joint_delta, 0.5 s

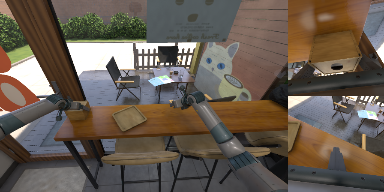R joints 39 27 -24 92 -143 72 5, 804 -247 86, 66 24 -71, 34 -94 0, 0. L joints 68 50 -79 73 59 -46 32, 833 443 44, 61 -1 -79, 1 100 0, 116. Torso joints 888. Camera 145 -4 649, 81 -5 -58, -6 -100 0

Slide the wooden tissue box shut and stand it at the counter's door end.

R499502501501501499499500 L500499501501498499502490
